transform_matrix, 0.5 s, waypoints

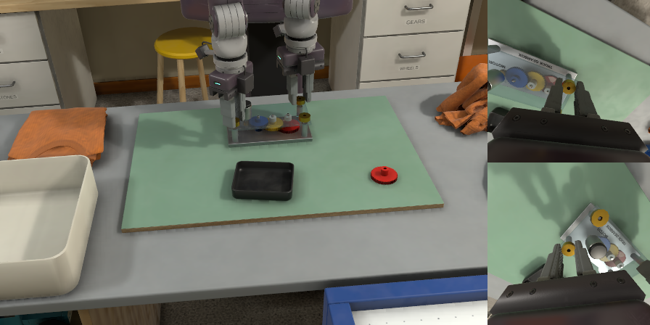R 438 -71 841, 0 -1 -100, -84 54 0, 25. L 349 76 841, -1 0 -100, -32 95 0, 25. Base. Camera 1485 22 1493, -80 -6 -59, -4 100 -5
right matrix: -0.540 -0.842 -0.001 0.438 -0.842 0.540 -0.006 -0.071 0.006 -0.003 -1.000 0.841; gripper: 0.025
left matrix: -0.949 -0.316 -0.005 0.349 -0.316 0.949 0.000 0.076 0.005 0.002 -1.000 0.841; gripper: 0.025
base: 0.000 0.000 0.000

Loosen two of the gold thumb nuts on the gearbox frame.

right matrix: 0.587 -0.809 0.001 0.438 -0.809 -0.587 0.001 -0.071 0.000 -0.001 -1.000 0.842; gripper: 0.019
left matrix: -0.052 -0.999 -0.003 0.349 -0.999 0.052 0.003 0.076 -0.003 0.003 -1.000 0.842; gripper: 0.019
